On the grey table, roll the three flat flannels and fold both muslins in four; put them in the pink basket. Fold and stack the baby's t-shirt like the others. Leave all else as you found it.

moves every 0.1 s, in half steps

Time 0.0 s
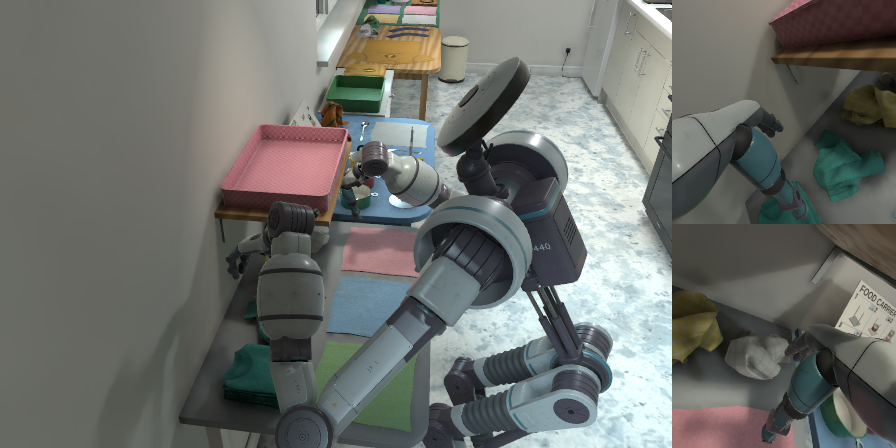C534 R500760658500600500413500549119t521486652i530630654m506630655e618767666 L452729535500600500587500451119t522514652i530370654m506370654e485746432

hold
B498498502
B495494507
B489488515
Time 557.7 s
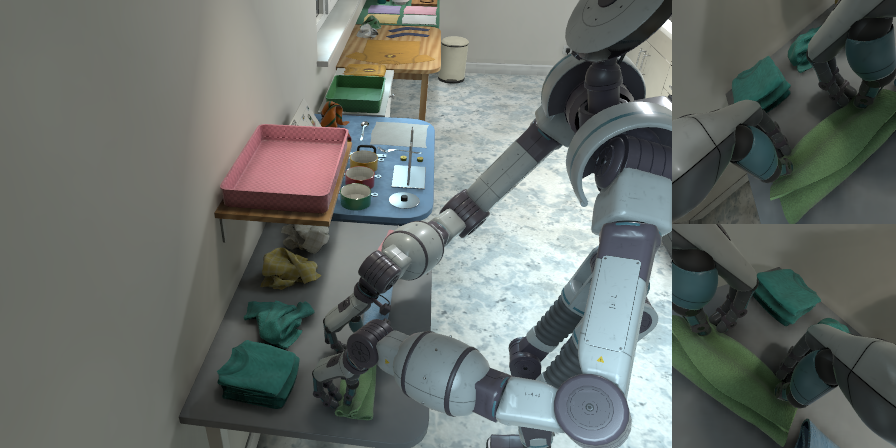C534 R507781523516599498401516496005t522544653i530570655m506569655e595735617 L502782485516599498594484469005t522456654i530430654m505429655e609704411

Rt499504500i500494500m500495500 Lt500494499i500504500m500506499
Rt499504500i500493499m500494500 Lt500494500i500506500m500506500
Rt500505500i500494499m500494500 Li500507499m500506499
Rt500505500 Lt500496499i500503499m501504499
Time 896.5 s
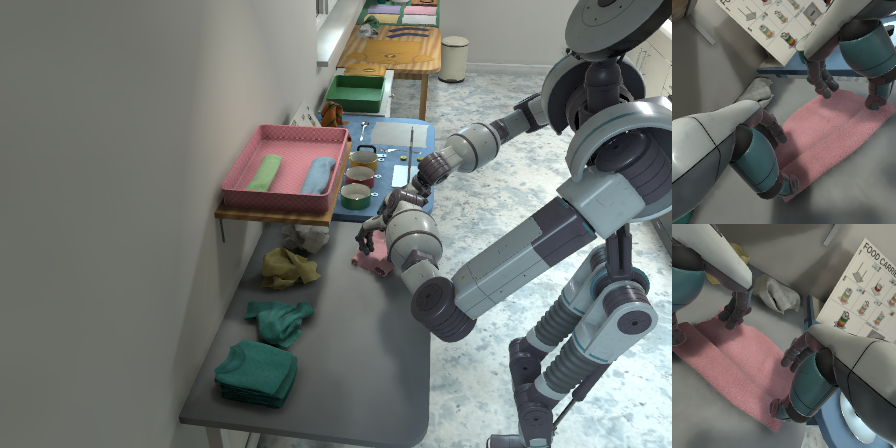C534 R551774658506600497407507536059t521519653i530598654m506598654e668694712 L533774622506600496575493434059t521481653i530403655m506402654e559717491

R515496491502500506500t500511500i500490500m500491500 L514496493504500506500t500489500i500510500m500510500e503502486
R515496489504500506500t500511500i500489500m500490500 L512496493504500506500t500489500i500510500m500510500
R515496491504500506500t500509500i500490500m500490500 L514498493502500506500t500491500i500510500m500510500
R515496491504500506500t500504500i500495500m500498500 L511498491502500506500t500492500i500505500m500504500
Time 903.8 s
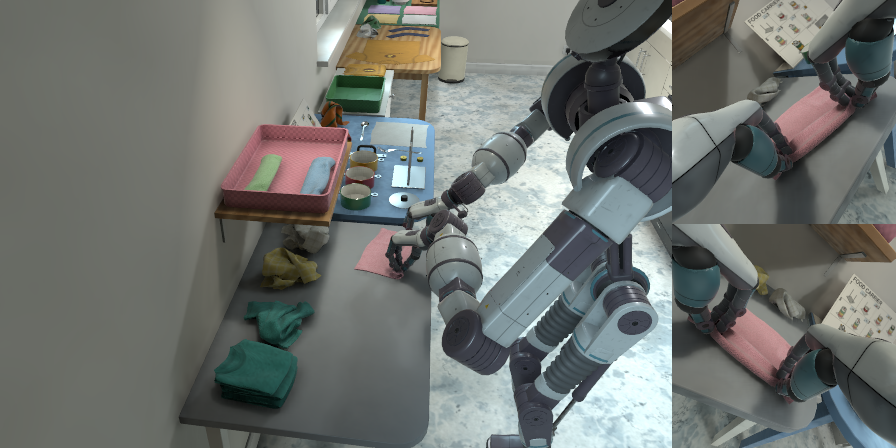C534 R567780650487599506403486522000t523549654i530570655m506569655e682691712 L551780613487599505583513445000t522451654i530431655m505435655e576730479

R510500497498488498500 L526500492498486498500
R512500497498488496500 L530502492498486498500
R512498497500486496500 L528498492498488498500
R510498499500486496500 L528500492498488496500e515512509
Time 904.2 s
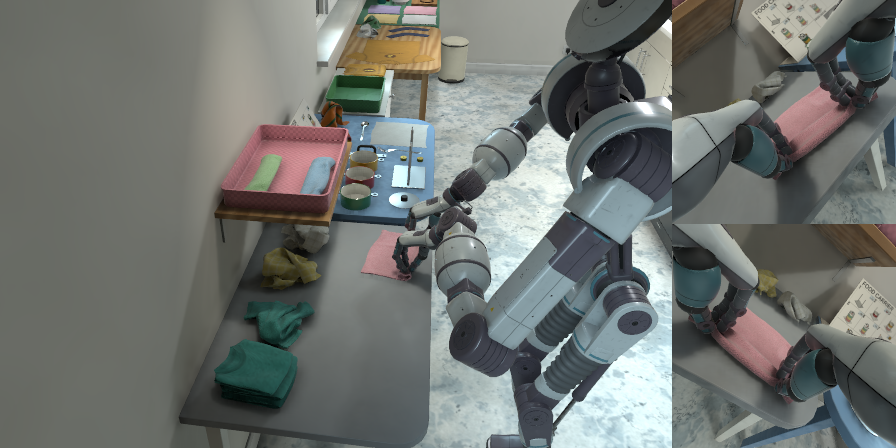C534 R569779649489599505402488513000t523549654i530570655m506568655e681686715 L557779611489599503588512453000t522451654i530431655m505435655e580734480

R510500497498488496500 L526500492498488496500e513510509
R506500500498492498500 L518500495500492498500
hold
hold
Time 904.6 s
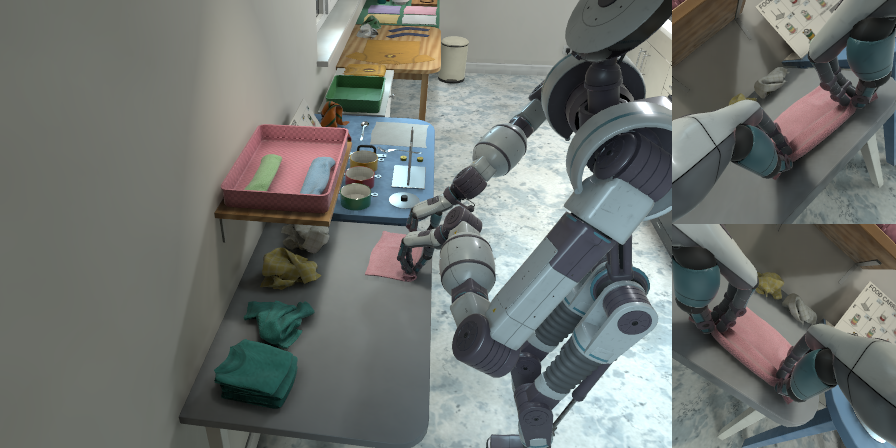C534 R570779649490599503401489509000t523549654i530570655m506568655e681682717 L559779610490599503590510457000t521451654i530431655m505435655e582735481

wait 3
L500502500
L500504500
hold
hold
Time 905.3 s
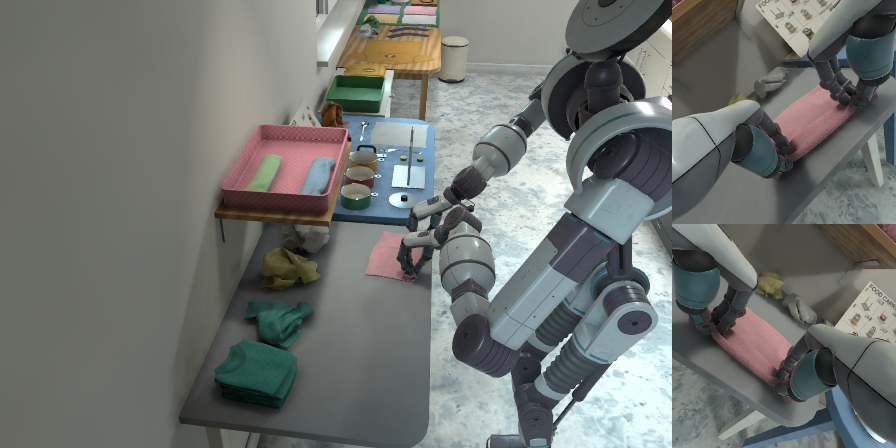C534 R570779649490599503401489509000t523549654i530570655m506568655e681682717 L559780610490599502590510457000t521451654i530431655m505435655e582735481

hold
R496496500497500490500 L496496502497500492500
R492492503497500482500 L492492503495500482500
R486488505494500478500 L488490503494500478500
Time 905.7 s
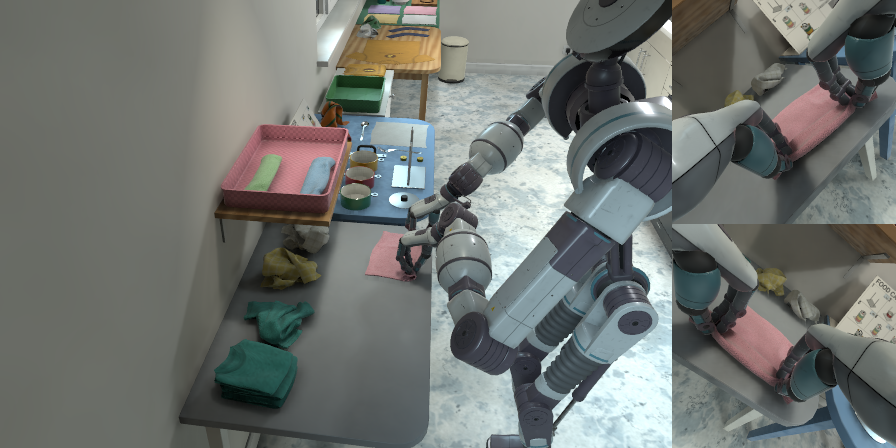C534 R569778649497600501400497509000t523549654i530570655m506568655e678681717 L559779610497600500590503457000t521451654i530431655m505435655e581735482

R488490505494500478500 L488492503494500476500
R486490503492500476500 L486492505492500474500
R484490505492500472500 L482490505492498472500e474486524
R480490505492500470500 L480490505492498472500
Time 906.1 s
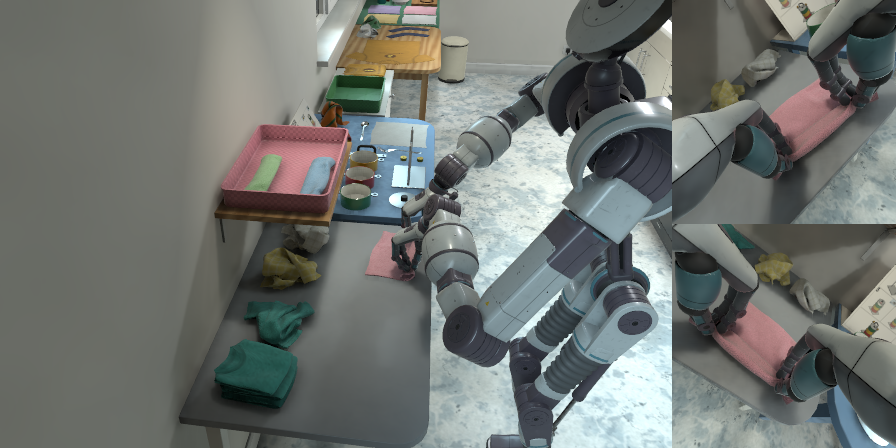C534 R567776650515599496402515509000t523549654i530570655m506568655e672681718 L557777611515599495589485458000t521451654i530431655m505435655e577733486

R478492506492500470500 L478492506492500472500
R476494506492500472500 L478494507494500472500
R476496506492500474500 L476496506494500474500
R476496508494500476500 L476498506494500476500
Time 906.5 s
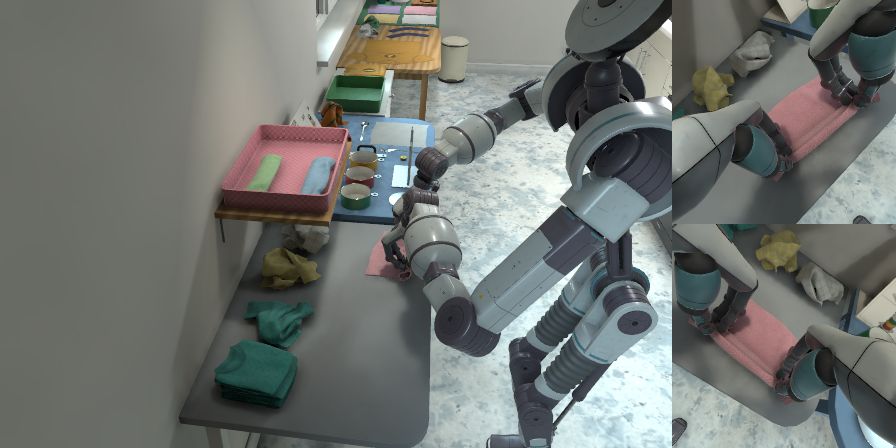C534 R563775650533594491406534507000t523549654i530570655m506568655e664684717 L553776612533594490585466459000t521452654i530431655m505435655e573730491

R476498506494500476500 L476496508494500476500
R476500508494500476500 L476498506494500476500
R476502506494500478500 L476502506494500478500
R476500506494500478500 L476502506494500478500
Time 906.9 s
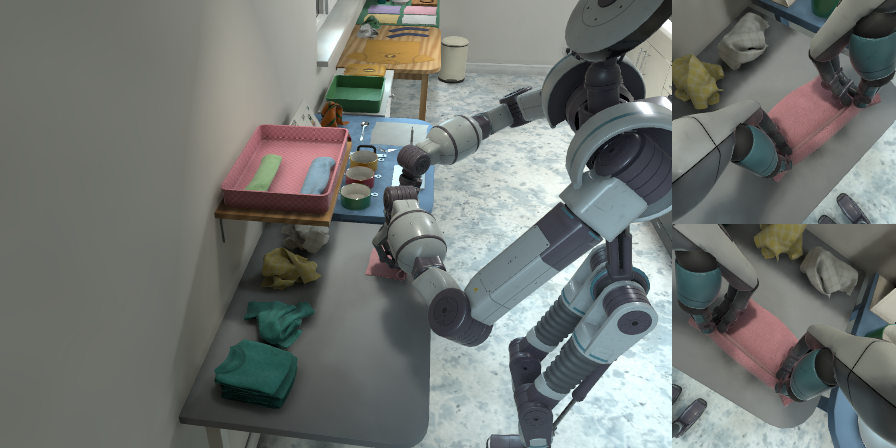C534 R559775651547587488413548506000t523549654i530570655m506567654e656690714 L549776613547587487578452461000t521452654i530431655m505435655e570728497

R476500506494500478500 L476502506494500478500
R476502506495502482500 L476502506495500482500
R478506506497500486500 L480506507495500486500
R480506505497500488500 L480506505495498490500
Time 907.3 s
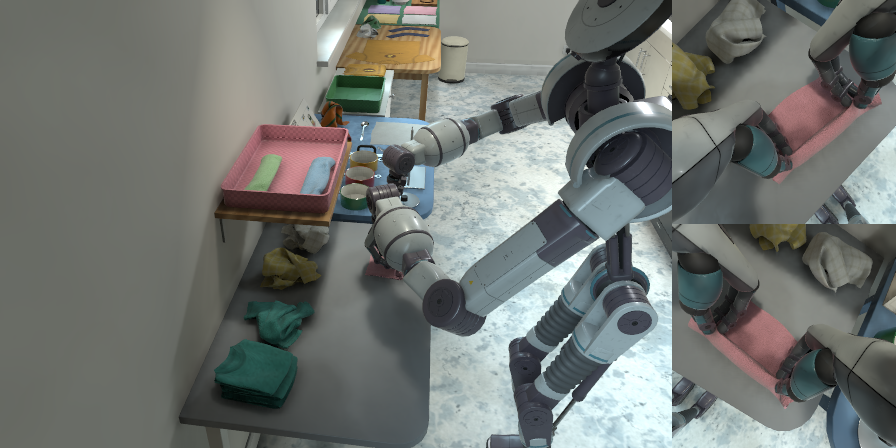C534 R555775653558580485419559504000t523549654i530569655m506567654e648695711 L545776614558580484571441463000t521452654i530432655m505436655e568726503

R480504505497500488500 L480504505497500490500
R478508506497500490500 L478506506497500490500e487486517
R478510507499500492500 L478510506499500492500
R484510505500500500500 L484510503500500500500
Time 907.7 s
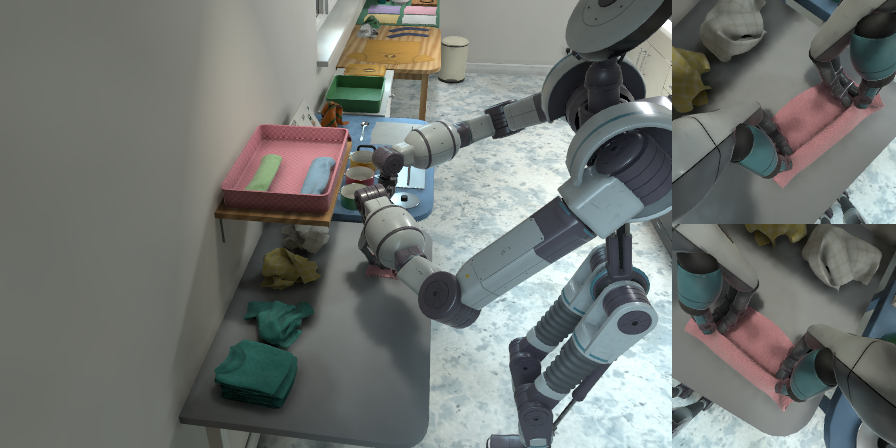C534 R551777654563576483423564503000t523549654i530569655m506567654e642698708 L541777615563576482568436464000t521452654i530432655m505436655e565724507

R492506503503500510500 L492506503503500510500
R498500502505500518500e519486513 L496500500505500518500
R500498500505500520500 L498500500505500520500
R500500500505500520500 L500502498505500520500
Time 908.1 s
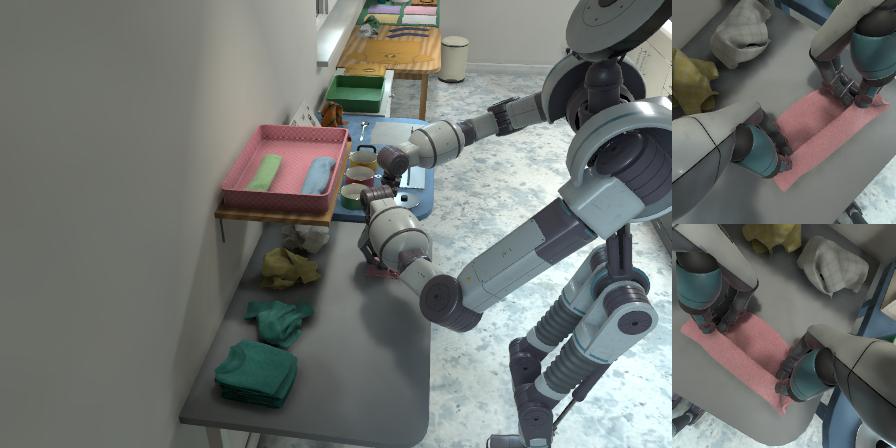C534 R550777654554583486417555505000t523549654i530569655m506567654e644697709 L540778616553583485574445462000t521452654i530432655m505436655e566725505

R498502500505500520500 L500502500505500520500
R498502502506500522500 L500502500505500520500
R500502498505500520500 L500502500505500520500
R502500498503500514500 L500500500503500514500
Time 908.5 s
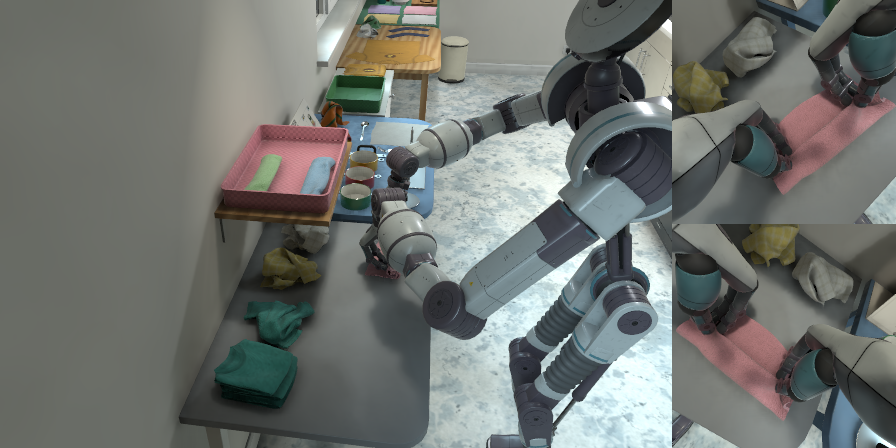C534 R549778654542590489410543507000t523549654i530570655m506567654e650695711 L539779616542590488581457460000t521452654i530431655m505435655e567726500

hold
hold
hold
hold
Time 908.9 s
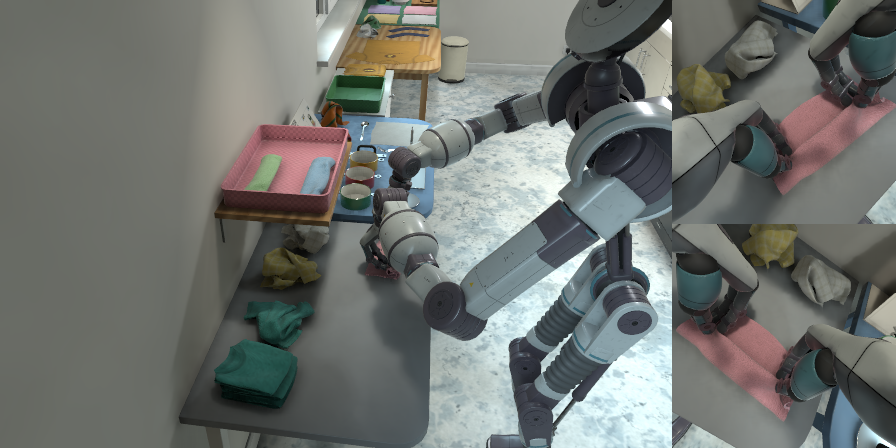C534 R549778654541591489409542507000t523549654i530570655m506567654e651694712 L539779616541591488582458460000t521452654i530431655m505435655e568726500

hold
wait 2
L500500500
hold
hold
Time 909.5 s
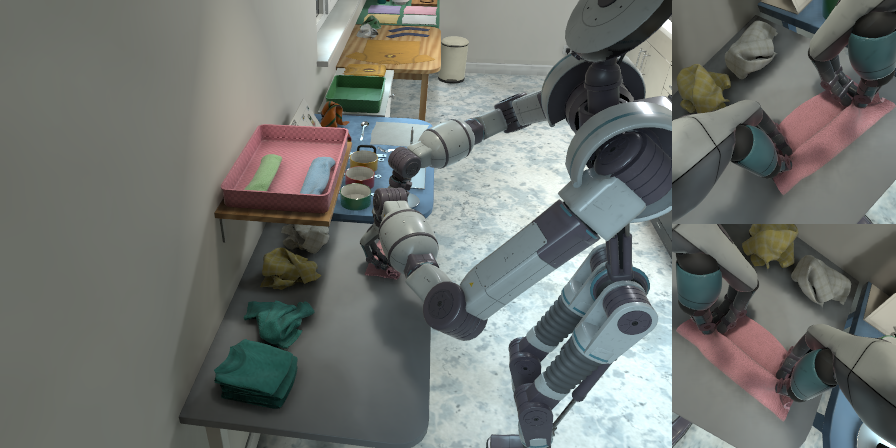C534 R549778654541591489409542507000t523549654i530570655m506567654e651694712 L539778616541591488582458460000t521452654i530431655m505435655e568726500

Rt500509497i500495498m500498499 Lt501490497i499505498m501502499
Rt499501498i500500499m500503499 Lt500498498i500499499m500496499
Rt499493499i500505500m500508500 Lt500507499i500494499m500490499
Rt499490500i500507500m500509500 Lt500510500i500492500m500489500
Rt499490500i500507500m500507500 Lt500510501i500493501m500491501
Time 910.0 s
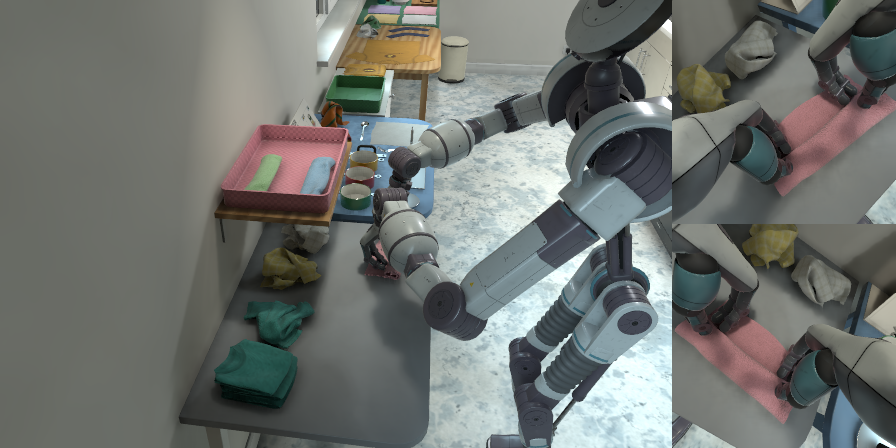C534 R549778654541591489409542507014t522541653i530575655m506576654e651694712 L539779616541591488582458460014t521459653i530424654m506425654e568726500

Rt500495500i500503500m500503500 Lt500505500m500496500
Rt500499500 Lt500501500i500499500m500499500
hold
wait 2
R496498502503500508500 L498498500503500508500
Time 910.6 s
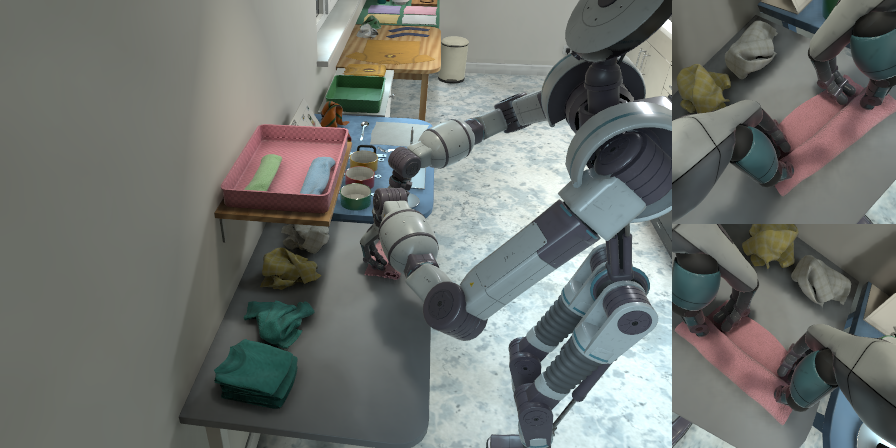C534 R549778654541591489409542507018t521539653i530577655m506577654e651694712 L539779616541591488582458460018t521461653i530422655m506423654e568726500

R494496502505500518500 L494496500505500516500
R494496502507500522500 L494494500506500522500
R496496500506500522500 L494494500506500522500
R496496502506500522500 L496496502506500522500
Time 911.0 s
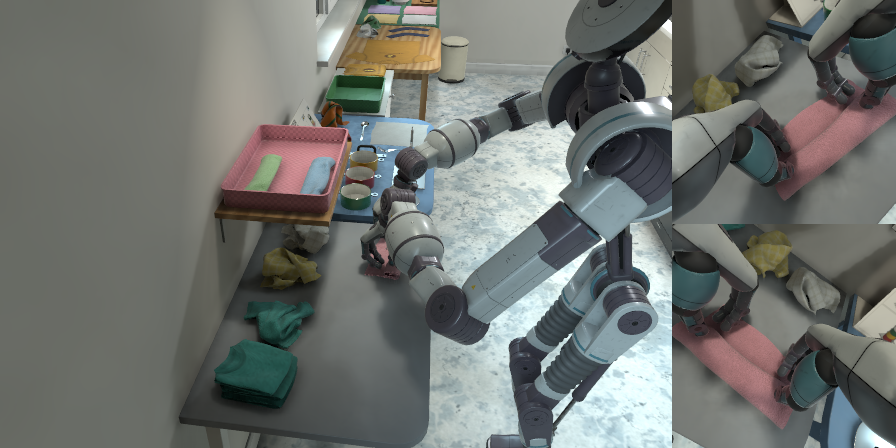C534 R548777655529595493405529508018t521539653i530577655m506577654e655693713 L537778616529595491586471459018t521461653i530422655m506423654e569727497

R498498502506500522500 L498500500506500522500e505502480
R500500500506500522500 L502500502506500522500
R500500498505500520500 L500500500505500520500
R500498500505500514500 L500500500505500514500
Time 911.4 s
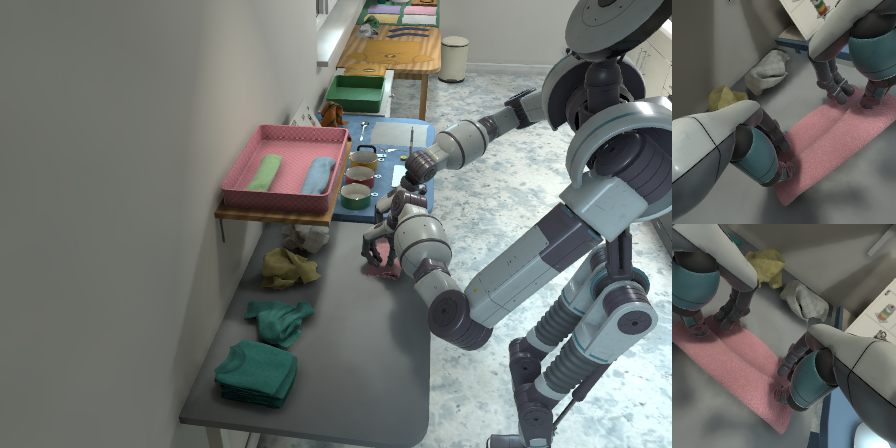C534 R547777655514599496402515509018t521539653i530577655m506577654e661691714 L536777617514599495589485458018t521461653i530422655m506423654e570728493

hold
hold
hold
hold
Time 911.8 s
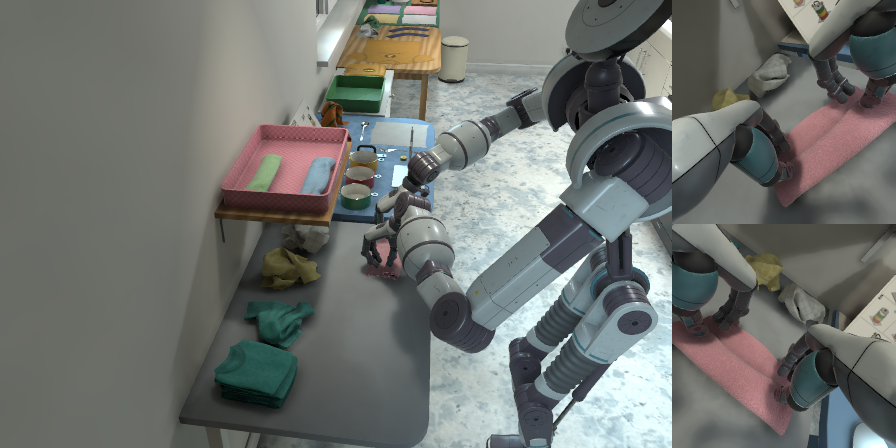C534 R546777655512599497401512509018t521539653i530577655m506577654e661691714 L536778617512599496590488458018t521461653i530422655m506423654e570728492

hold
R500496500500500502500t500496500i500504500m500503500 L502494500500500502500t500503500i500497500m500497500
R500492500500500504500 L500490500500500504500
R500488500500500506500t500497500 L500488500500500506500t500503500m500497500
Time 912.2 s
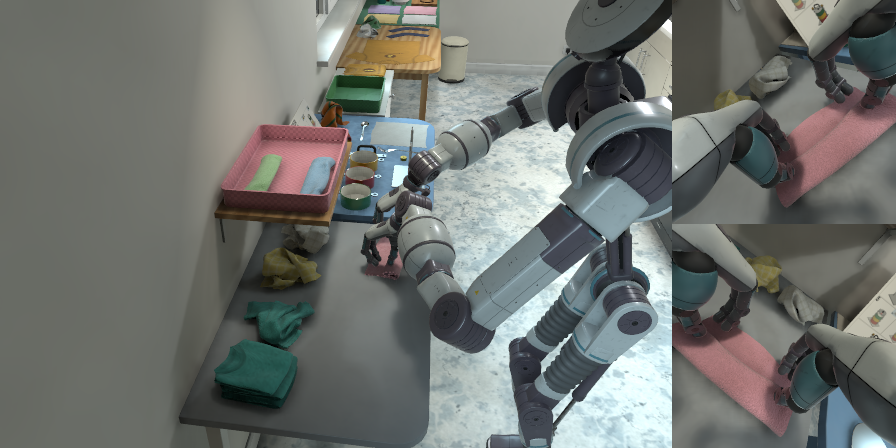C534 R546776655510599498401510509024t521535653i530581655m506580654e662691714 L536776617510599497590490458023t521464653i530420655m506420654e570728492

R502488500502500506500 L500488500503500508500
R502490500503500508500 L500488500503500508500
R502490498503500508500 L502490500502500506500
R510490497503500508500 L512490497501500508500
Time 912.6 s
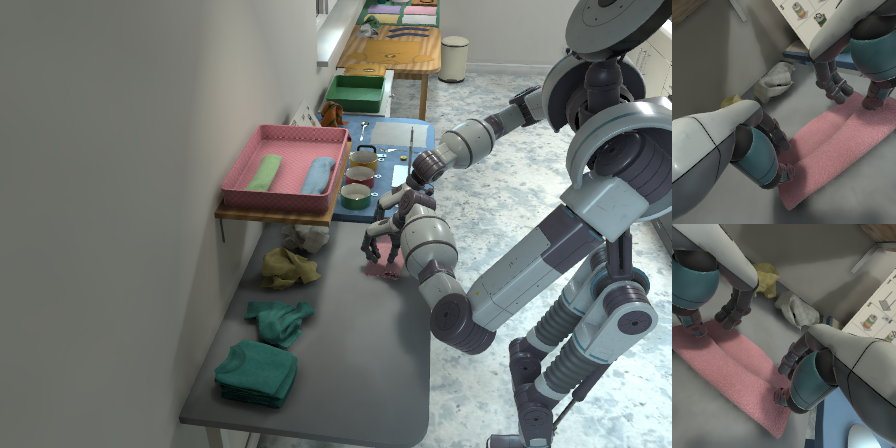C534 R546774655505600499401505510025t521535653i530581655m506580654e664690715 L536774617505600498591495458025t521465653i530420655m506419654e571728491

R522492494503500510500 L524494494501500510500
R530494494503500510500 L530494492503500510500
R532494492503498510500 L530494492503500510500
R528494492503500510500 L528494492503500512500e509504483
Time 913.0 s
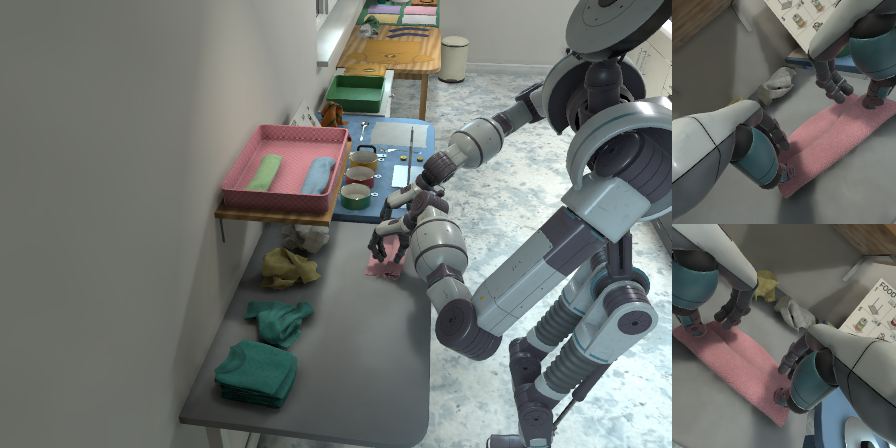C534 R552772654498600501400498509025t521535653i530581655m506580654e669686716 L541772615498600500591502458025t521465653i530420655m506419654e573730489

R528494492503500512500 L528494492503500512500
R528494492503500512500e522480506 L528494492503502510500
R528496492503500510500 L528496494503500508500
R518496495 L518496497500500506500
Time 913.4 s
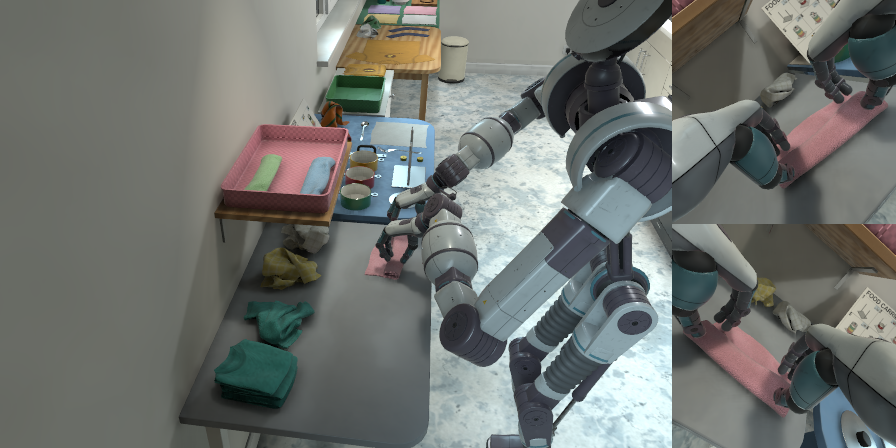C534 R557771652490599503401490509025t521535653i530581655m506580654e674683717 L546771614490600502590510458025t521465653i530420655m506419654e576731486

L506498498
R498500500
hold
hold
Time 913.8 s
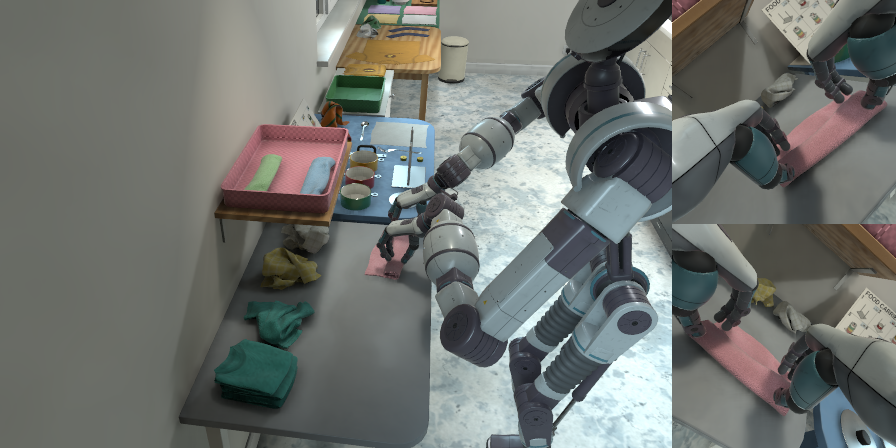C534 R557771652490599503401490509025t521535653i530581655m506580654e675683717 L547771614490599502590510458025t521465653i530420655m506419654e576731485

hold
R504506500500500502500m500501500 L504506500500502502500i500499500
R508514497502502504500 L506512500502502504500
R510518497502502506500 L506516498502502506500
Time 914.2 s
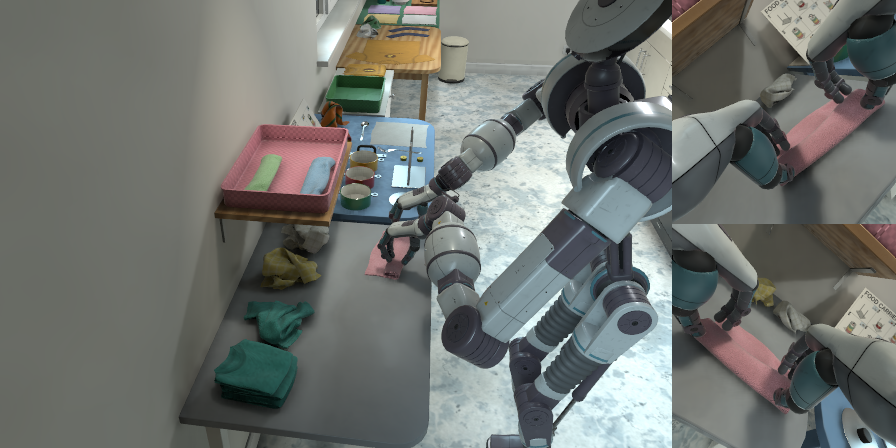C534 R558773652489599504401488510026t521535653i530581655m506581654e675683717 L547773614488599503589512457025t521465653i530419655m506419654e577732485

R510518497502502506500 L506516498502502506500
R508516499 L506514500
R508518497500502504500 L506516500500502504500
R506518500500502504500 L502514500
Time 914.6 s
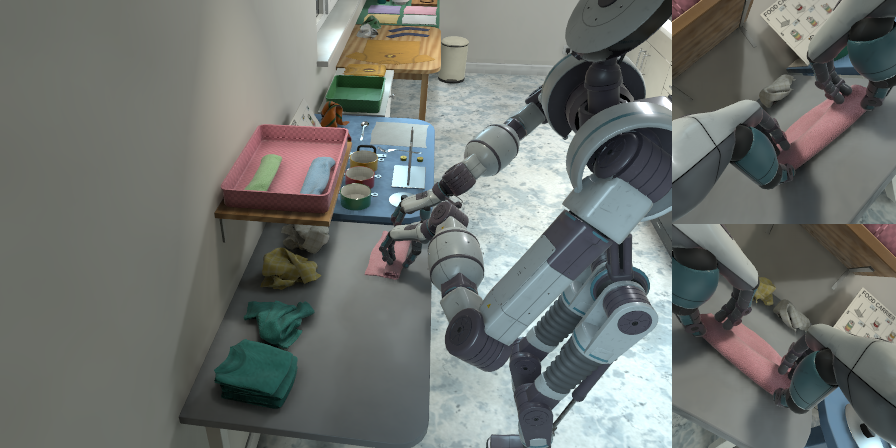C534 R559776651485599504402485511026t521535653i530581655m506581654e678686715 L548776614485599503588515456025t521465653i530419655m506419654e578733484

R504518500 L500516500500502502500
R500516500 L500516500
R500516500500500502500 L500518500502500502500e502500496
R500516500 L500516500
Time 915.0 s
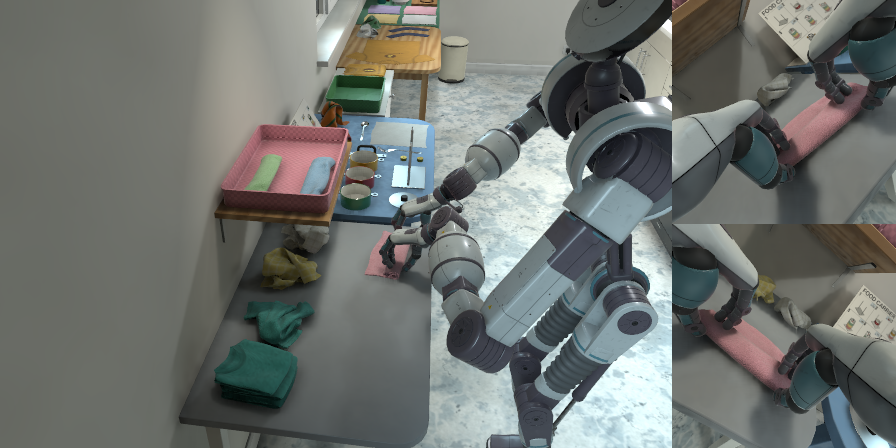C534 R560779652484599505402484511026t521535653i530581655m506581654e679689714 L548779614484599504588516455025t521465653i530419655m506419654e579733483

R500514500 L500514500
R500514500 L502516500
R500516500502500502500 L500516498500500502500
Rm500500501 L500510500
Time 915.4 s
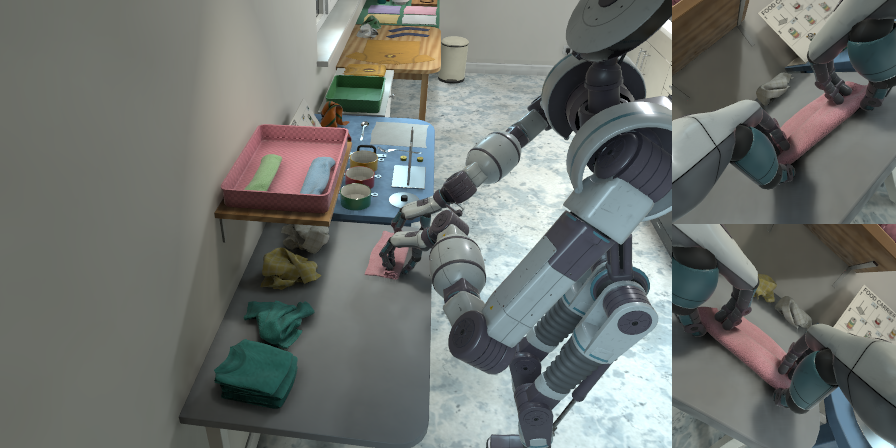C534 R559781651483598506402482511026t521535653i530582655m506581654e680691712 L548781614483598505588517456025t521465653i530419655m506419654e580734483

hold
L498508500t500501500
Li500501500
Rt500501500i500498500m500498500 Lt500499500i500502500m500502500
Rt500505500i500495500m500495500 Lt500496500i500505500m500505500
Li500506500
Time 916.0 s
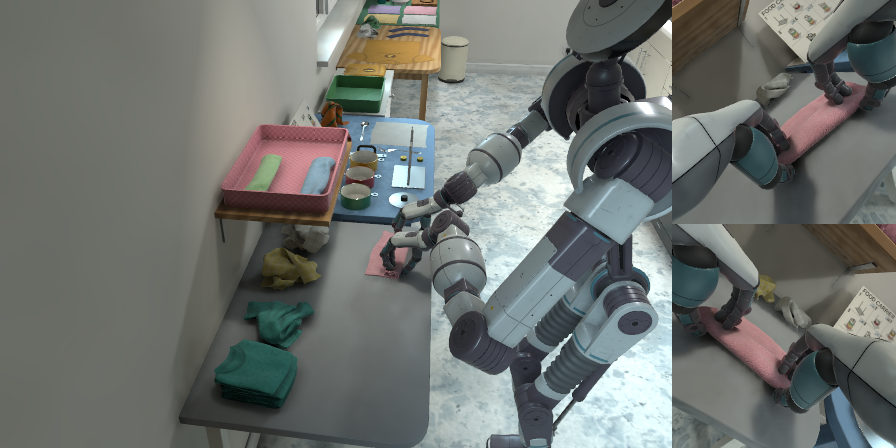C534 R559781651482598506402482511023t521537653i530581655m506579654e680692712 L548781614483598505588517456023t521464653i530419655m506420655e580734483

Rt500504500i500494500m500495500 Lt500495500i500506500m500505500
Rt500504500i500499500m500495500 Lt500496500i500507499m500505500
Rt500504500m500495500 Lt500496500i500502499m500505500
Rt500504500m500495500 Lt500496500m500506500
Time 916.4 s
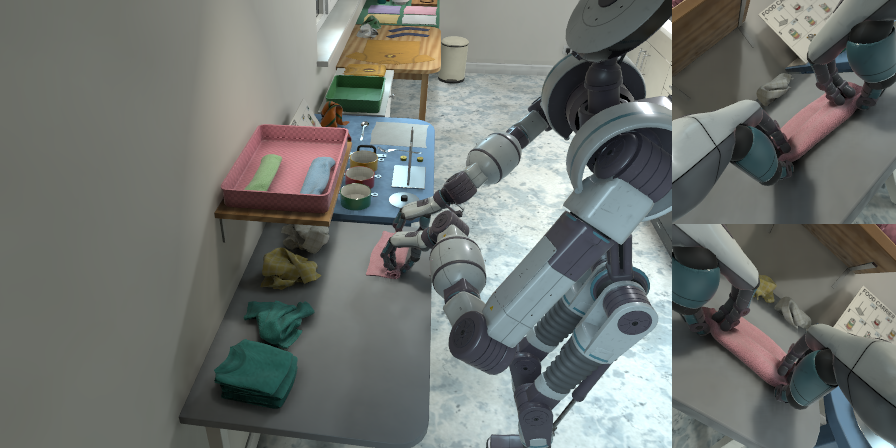C534 R559781651482598506402482511013t521542653i530579655m506573655e680692712 L548781614483598505588518456014t521458653i530424655m506425655e580734483

Rt500504500m500495500 Lt500496500m500506500
Rt500504500m500494500 Lt500495500m500501499
Rt500504500m500494499 Lt500495500
Rt500504500m500494499 Lt500494500
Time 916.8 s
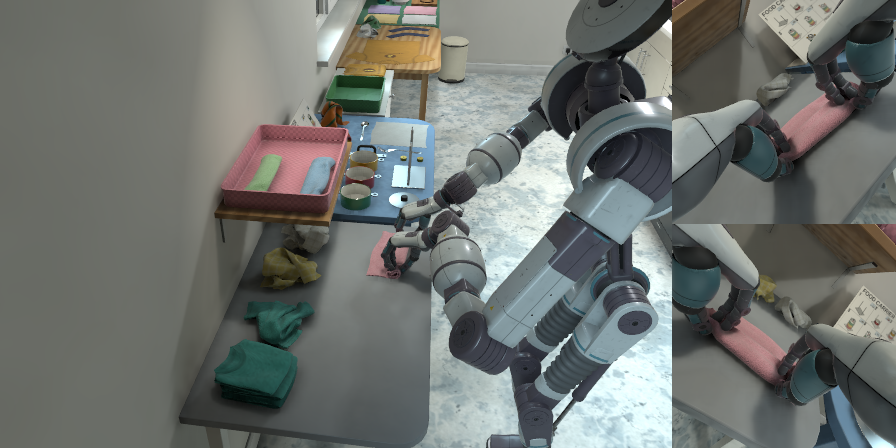C534 R559782651482598506402482511006t522547653i530580655m506567655e680692712 L548781614482598505588518456010t522455654i530423655m505425655e580734483

Rt500504500m500494499 Lt499494499i500501500
Rt500505500 Lt499493499
Rt500506499m500498499
Rt500508499 Lt499497500i500501500
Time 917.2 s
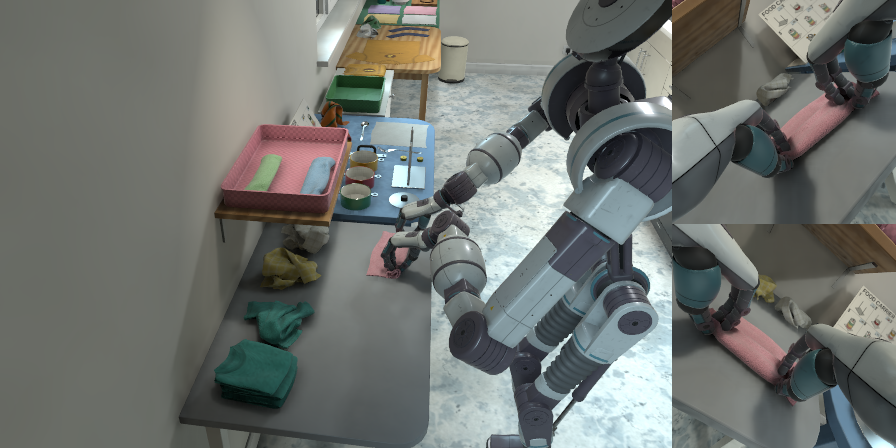C534 R559781651482598506402482511003t522549654i530580655m506565656e680692712 L548781614482598505588518456007t523451654i530422655m505425655e581734482

Rt500506498i500496499m500496498 Lt499494498i500504499m501503499
Rt500508497i500493498m500494498 Lt500490497i500506499m501504499
Rt500510496i500492498m500493497 Lt500490496i500507498m500505498
hold
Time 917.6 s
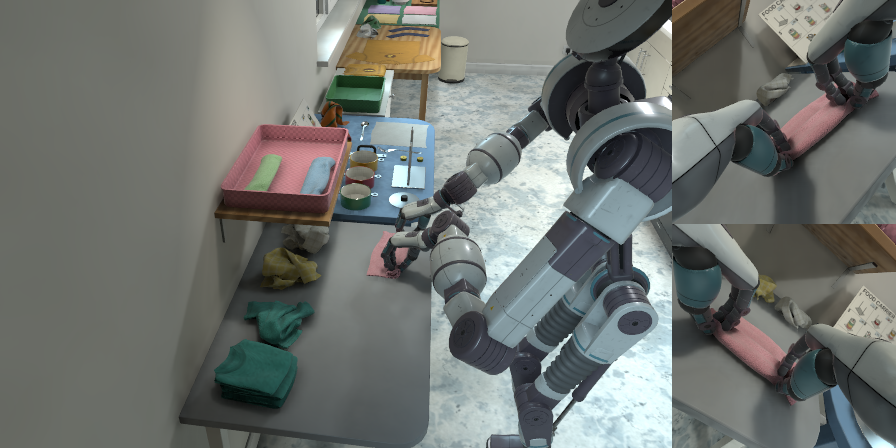C534 R559781651482598506402482511000t522552653i530576654m505565656e680692712 L548781614482598505588518456005t523449654i530423655m506425655e581734482

hold
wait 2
R504502500500500496500 L502502498498500498500
R504496500 L504498498498500496500
R506492500500500496500 L504494498
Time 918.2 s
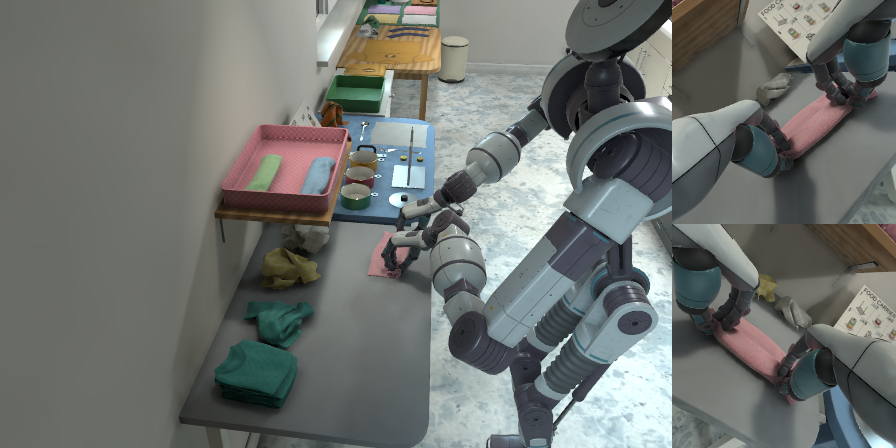C534 R560781651484599505402483511000t522552653i530575654m505565656e680691713 L549781614484599505588517455005t523450653i530423655m505425655e580734483

R506490500 L504492498498500496500
R510492497498498496500 L510494495498498496500
R514496497498498496500 L518496495500496496500
R518498495500496496500 L524498494500496496500
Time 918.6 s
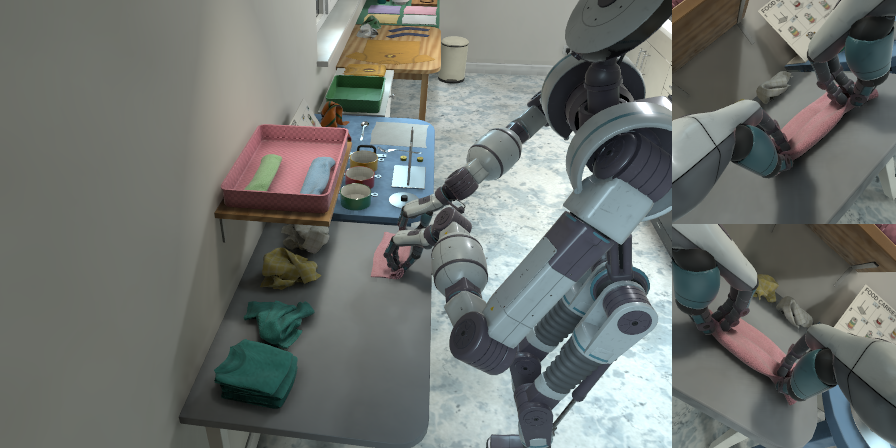C534 R562779651486599504402485510000t522552653i530574654m505565656e680688714 L551779613486599504589514457005t523450653i530424654m505426654e581734483

R518498495500496496500 L524498492498496496500e506504502
R518498495498496496500 L524498492498496496500e504502502
R518500495498496496500 L524498494500496496500
R518500495500496496500 L524500494500496496500t499490497
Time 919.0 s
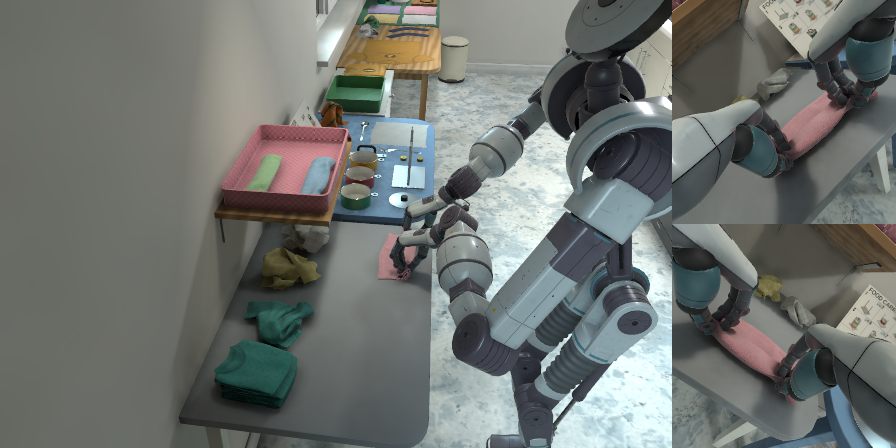C534 R566779650488599503401488507000t522552653i530574654m505565656e680685716 L556779611488599503590512459005t523450653i530424654m505426654e583735482

R516498495500496494500 L522500494498496494500
R506496498497498488500 L510496495495496490500
R496492500495498484500 L498492500495498484500
R490492503495500480500 L490492503495500480500
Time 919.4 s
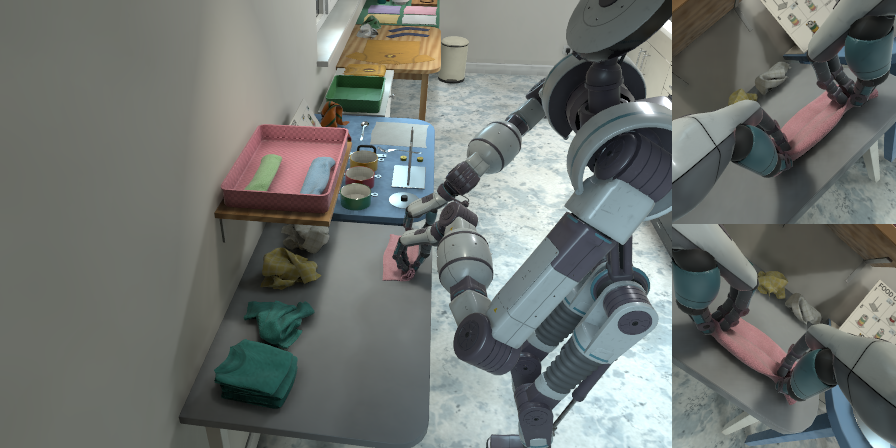C534 R567778649496600501400496506000t522552653i530574654m505565656e678682717 L558778610496600500592504461004t523450654i530424654m505426654e583736484

R490492503495500480500 L488492503497500480500
R486492505494500476500 L486492503494500476500e477488516
R482490505494500472500 L482492503494500472500e473486520
R476488506494500470500 L476490506494500470500e474486524
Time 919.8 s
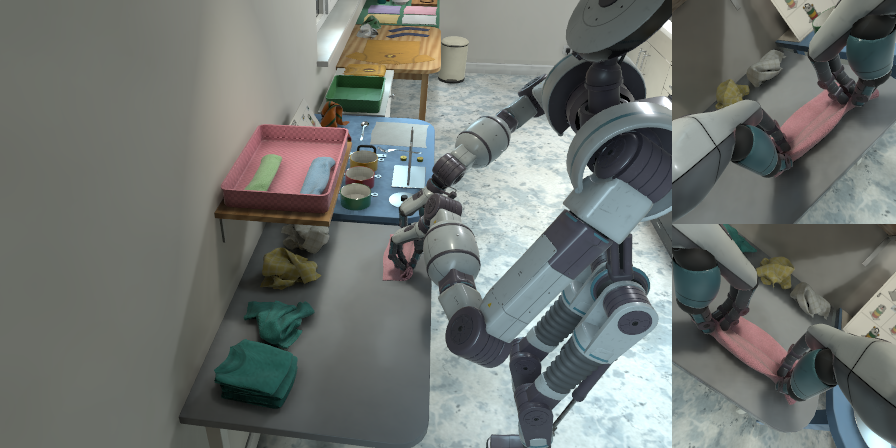C534 R565776650513599498401513506000t522552653i530574654m505565655e671681718 L556776611513599496591487461004t523450654i530424654m505426654e579734487

R476490506492500470500 L476490506494500470500e478488526
R474492506492500472500 L474490506494500472500e478486528
R472494506494500474500 L474494506494500474500e478486526
R472494506494500476500 L472494508494500476500
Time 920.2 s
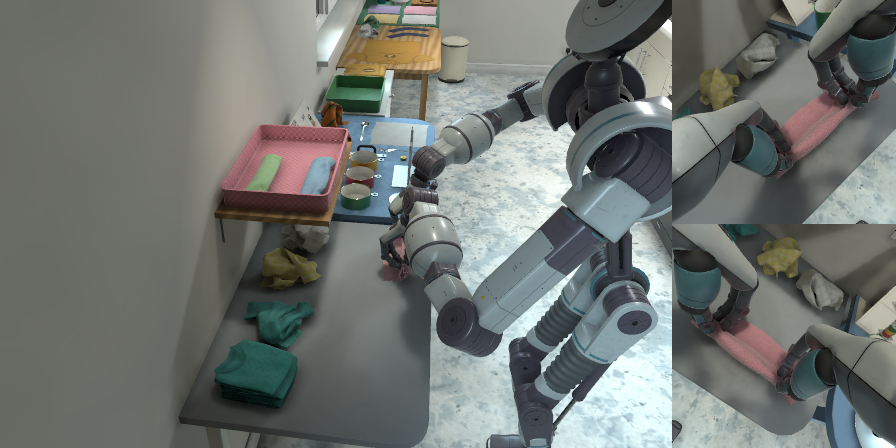C534 R560774651532595493405532504000t522551653i530574654m505565655e662685717 L551774612532595492587468462004t523449654i530424654m505426654e575731492

R472496506494500476500 L472496506494500476500
R470498508494502478500 L470498506494498478500
R470502508496500478500m501495498 L470500506495498480500
R472502508497500480500 L472502508497500480500
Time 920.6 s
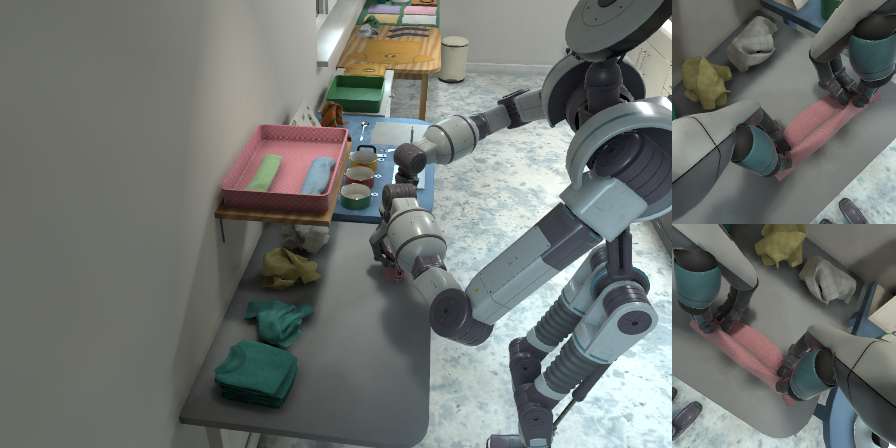C534 R555774652546588490411546503000t523551653i530574654m505565655e653691714 L546774613546588488581454464003t523449653i530424654m505427654e571729498

R474500506497500482500 L474502506497500482500
R482500503497500488500 L482500503
L494500500500500496500
L500500500
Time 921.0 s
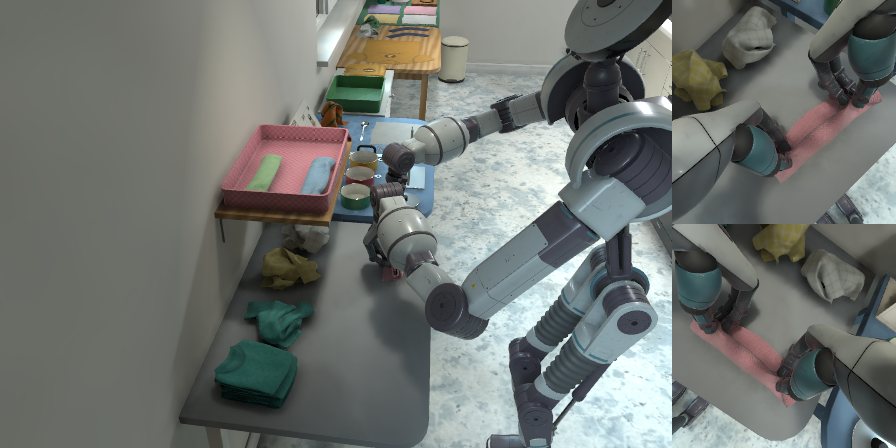C534 R552774653552585488415553502000t523551653i530574654m505565655e647694711 L543774614552585487577448464003t522449653i530424654m505427654e569728501

L502500500
hold
hold
R490504503500500496500 L490504501498500496500
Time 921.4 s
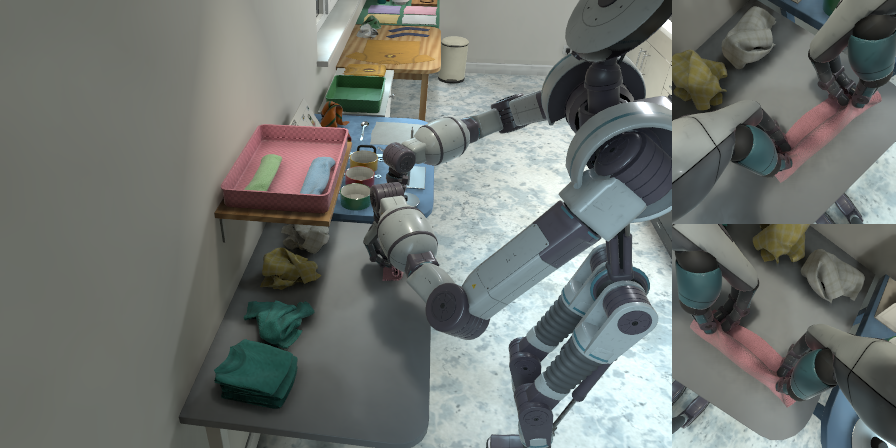C534 R552774653552585488415552502000t523551653i530574654m505565655e648694711 L543774614552585487577448464003t522449653i530424654m505427654e569728501

R480506505497500490500 L480506503497500490500
R474508506497500488500 L474508506497500488500
R474510506497500488500 L474508508497500488500
R478508506 L478508506
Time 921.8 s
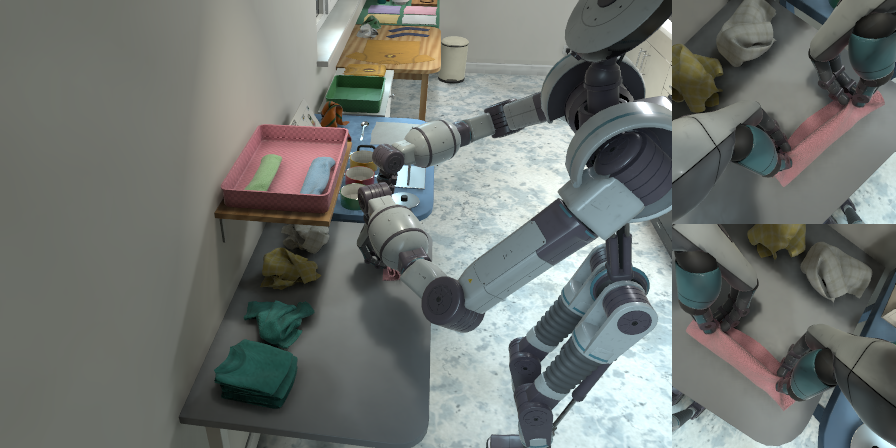C534 R548775654558580486419559501000t523551653i530574654m505565655e642698708 L539775615558580485573441465003t522449653i530424654m505427654e568726505

R482506503 L482506503
R484506503 L484506503
R486508503 L484506505
R484508505503500512500e502496504 L484508503503500512500
